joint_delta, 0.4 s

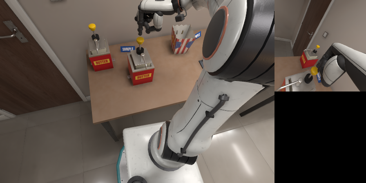R joints 22 4 109 38 80 -119, 580 23 1118, 12 32 -94, 61 73 32, 0, tips 30 62 114, 25 67 177, 9 62 106, -14 57 94, -32 55 85. Torso joints 498. Base. Head -10 60. Camera 7 144 1548, 49 -9 -87, -17 -98 0

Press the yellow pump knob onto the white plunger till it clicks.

R501504510508492489500t501501500i499501500m499500500r500500500l500499500 B500500500
